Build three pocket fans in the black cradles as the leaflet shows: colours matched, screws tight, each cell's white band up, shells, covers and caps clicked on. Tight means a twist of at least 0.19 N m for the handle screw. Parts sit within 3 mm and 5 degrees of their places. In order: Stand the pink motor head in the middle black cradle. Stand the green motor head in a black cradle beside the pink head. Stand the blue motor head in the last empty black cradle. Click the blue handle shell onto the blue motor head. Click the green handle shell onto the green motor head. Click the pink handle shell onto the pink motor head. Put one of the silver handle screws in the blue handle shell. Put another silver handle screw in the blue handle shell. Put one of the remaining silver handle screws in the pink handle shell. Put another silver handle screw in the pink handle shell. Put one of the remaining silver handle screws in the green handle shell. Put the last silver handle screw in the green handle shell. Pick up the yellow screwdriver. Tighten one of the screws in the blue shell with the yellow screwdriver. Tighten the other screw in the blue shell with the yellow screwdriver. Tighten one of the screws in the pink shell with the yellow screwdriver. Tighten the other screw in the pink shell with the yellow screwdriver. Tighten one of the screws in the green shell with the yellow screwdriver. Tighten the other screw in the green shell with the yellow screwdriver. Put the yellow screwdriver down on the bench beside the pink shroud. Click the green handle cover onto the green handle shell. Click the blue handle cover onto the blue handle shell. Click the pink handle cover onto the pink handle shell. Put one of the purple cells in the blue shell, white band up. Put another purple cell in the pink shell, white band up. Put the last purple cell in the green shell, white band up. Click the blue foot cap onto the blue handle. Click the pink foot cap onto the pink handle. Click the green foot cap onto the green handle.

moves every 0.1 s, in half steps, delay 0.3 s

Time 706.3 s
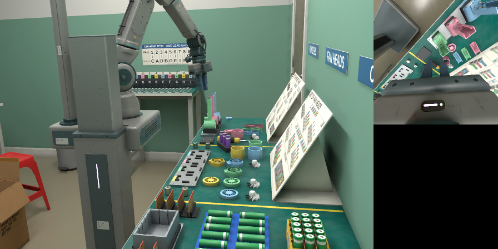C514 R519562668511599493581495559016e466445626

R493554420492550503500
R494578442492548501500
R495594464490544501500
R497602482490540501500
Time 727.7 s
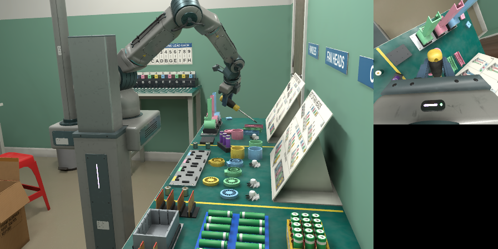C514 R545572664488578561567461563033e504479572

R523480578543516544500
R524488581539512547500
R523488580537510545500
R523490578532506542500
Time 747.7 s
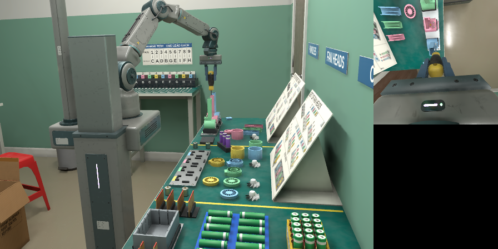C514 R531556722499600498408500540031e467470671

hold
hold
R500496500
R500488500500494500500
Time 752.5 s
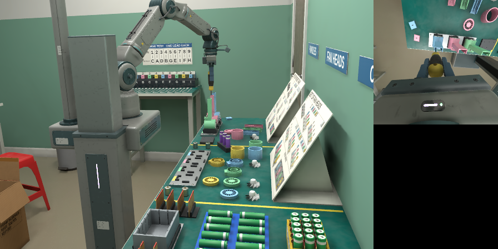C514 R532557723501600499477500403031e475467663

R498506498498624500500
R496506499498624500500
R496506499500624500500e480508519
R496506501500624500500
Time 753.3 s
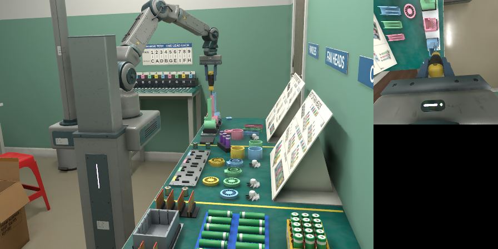C514 R531557722499600498408500540031e466470671

hold
R500506500500502500500
R500504500
R500496500
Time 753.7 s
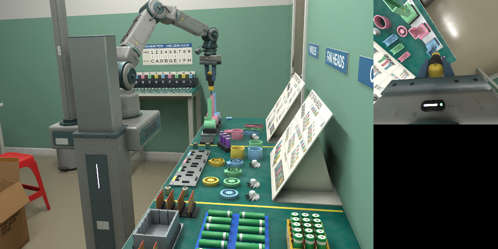C514 R531557722499600499426500567031e464471673

R500488500500494500500
R502488500500456500500
R502492498500412500500
R504498497500390500500
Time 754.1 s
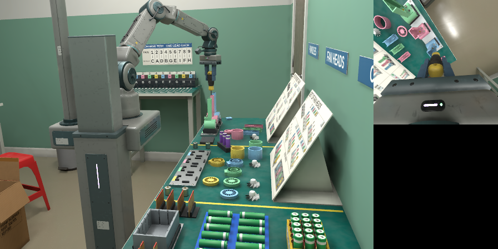C514 R531556722500600498425501566031e464471673

R504498499500386502500
R502498502500386502500
R502500502500386500500
R502500502502386500500
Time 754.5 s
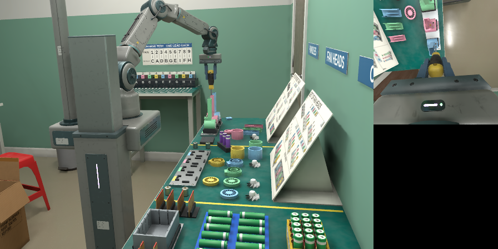C514 R531555722500600498400500501031e467469669

R502500500500386500500
R502498502500386500500e527496476
R500500502500386502500
R500500502500386502500
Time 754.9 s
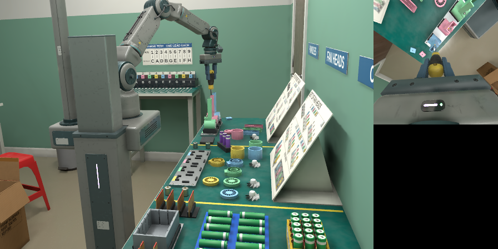C514 R532555722501600499431500427031e472467665

R500500502500384500500
R501500504500384500500
R498500502500386500500
R498500502500386500500
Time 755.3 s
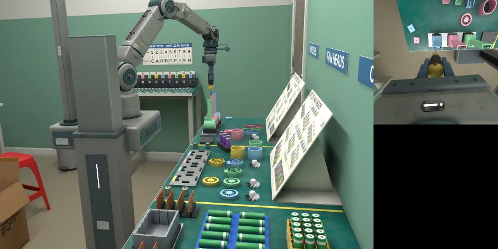C514 R532555723501600499507499400031e477467661

R498500502500386500500
R498500502500386502500
R498500500500386502500
R496500501500386500500
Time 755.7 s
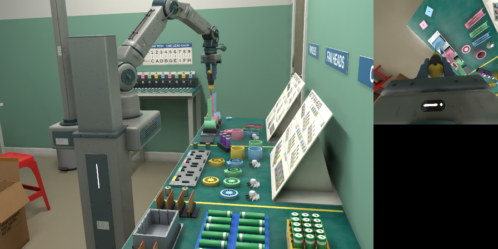C514 R532555723501600500578499438031e481467657

R496500501500386500500
R496500499500384500500e527506478
R498500498500384500500
R497500496500386500500
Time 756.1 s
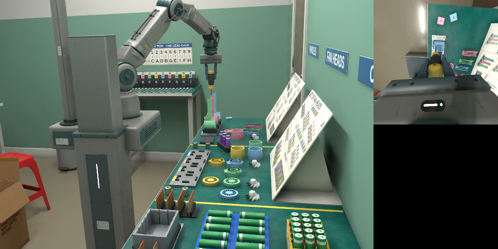C514 R531556724499600500599501516031e486469654

R498500498500394500500
R500504500502432500500
R500510500
R500510500500512500500
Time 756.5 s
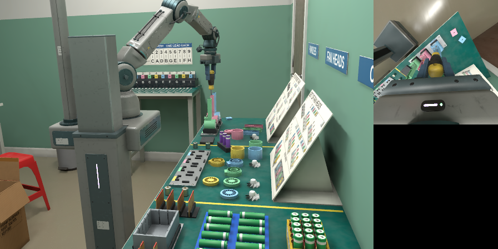C514 R531556723499600499556501583031e491470650

R500506500498538500500
R502504500498574500500
R502504500500604500500
R502504500498620500500
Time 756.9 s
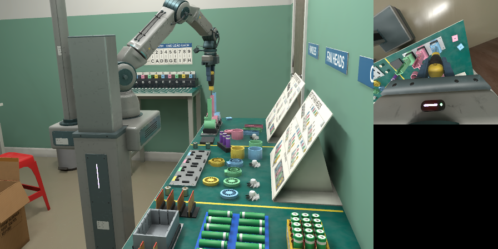C514 R531557723499600500557501582031e491470650

R502504502498624500500
R502504500498626500500
R502504500498626500500
R502504498498624500500
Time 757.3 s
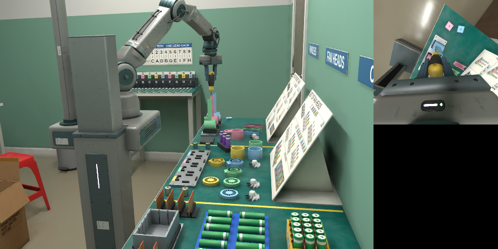C514 R531557724499600501598501518031e486469654

R502504498498624500500e480498517
R501504496500624500500
R501506496500626500500
R500506498498626500500
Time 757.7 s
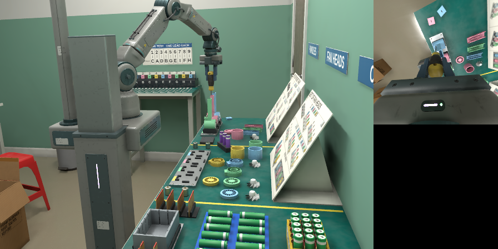C514 R532557724501600500576500435031e481468658

R500506498498624500500
R499506496500624500500
R499506496500624500500
R498506498500624500500
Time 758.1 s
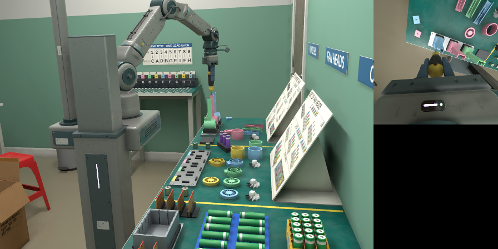C514 R532557723501600499499499400031e476467662

R496506499498624500500
R496506499500626500500
R496506499500626500500
R496506501500624500500
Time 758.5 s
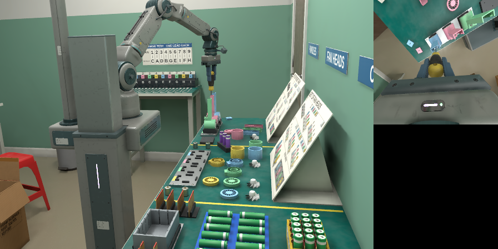C514 R532557722501600499423500437031e471468666

R496506501500624500500
R496506501500624500500
R496506503500616500500e484510518
R498506502498576500500
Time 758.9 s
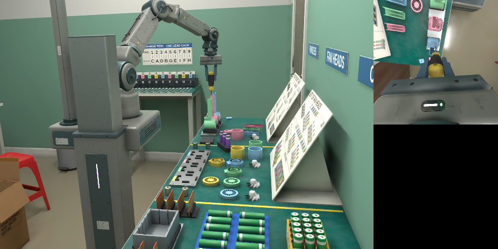C514 R531557722500600498402500520031e466470671

R500506502500532500500
R500506500500508500500
hold
R500504500
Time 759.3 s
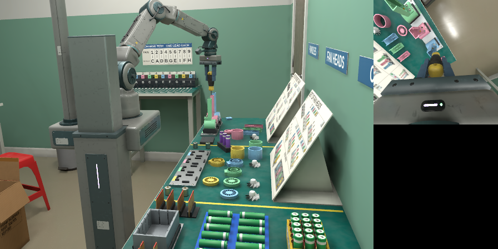C514 R531557722499600498426501568031e464471673

R500496500
R500488500500494500500
R500488500500456500500
R502492498500414500500
R504498497500390500500
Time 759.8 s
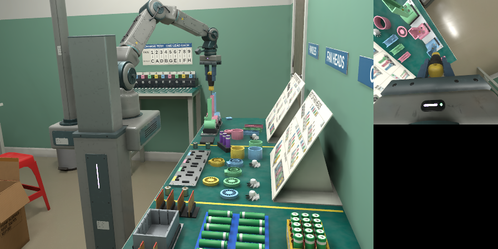C514 R531556722499600498427501568031e464471673

R504498499500386502500
R502498500500386502500
R502500502500386500500
R502500502502386500500
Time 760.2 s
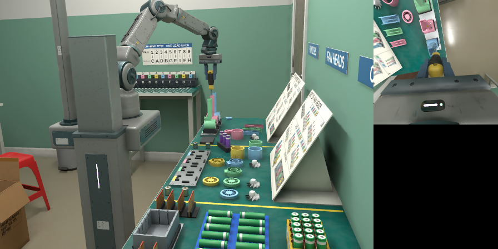C514 R531555722500600498401501513031e467469669

R502500502500386500500
R502500502500386500500
R500500502500384502500
R500500502500384502500
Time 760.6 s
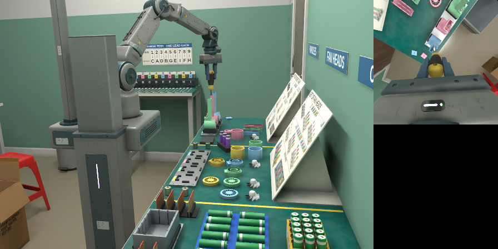C514 R532555722501600499423500436031e472467665

R502498502500386500500
R501500504500386500500
R499500504500386500500
R498500502500386500500e527502478
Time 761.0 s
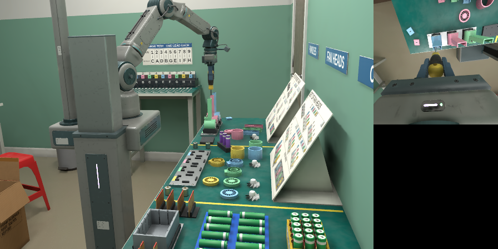C514 R532556723501600499496499400031e476467662

R498500500500386500500
R498500500500386502500
R496500503500384502500
R496500501500384500500
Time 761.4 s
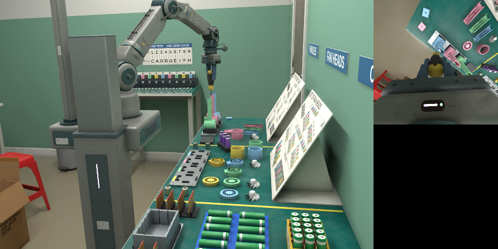C514 R532555723501600500571499429031e481467657

R496500499500386500500
R496500499500386500500
R498500500502386500500
R498500498500386500500
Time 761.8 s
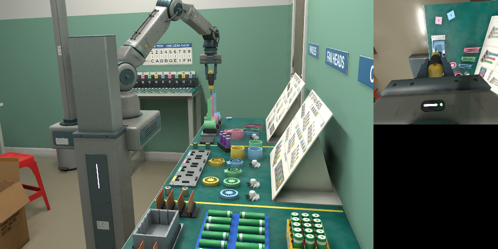C514 R531556724500600500600500505031e486468654

R498500498500392500500
R500504498500432500500
R500510498
R500510500500512500500
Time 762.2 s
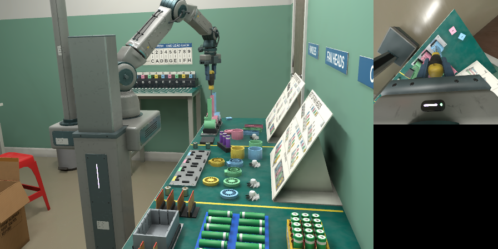C514 R531556723499600499564501577031e490470651

R500506500500538500500
R502506502500572500500
R502504502500600500500e486496514
R502504502498616500500
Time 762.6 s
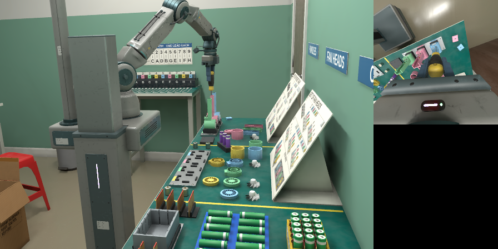C514 R531557723499600500554501584031e490470651

R502504500498620500500
R502504500498620500500
R502506500498620500500
R502506498498620500500
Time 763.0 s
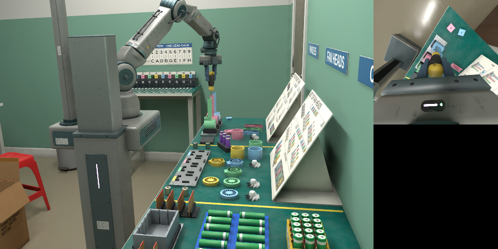C514 R531557724499600500596501530031e487469654

R502506498498620500500
R502506498498620500500
R502506498498620500500
R499506496500620500500
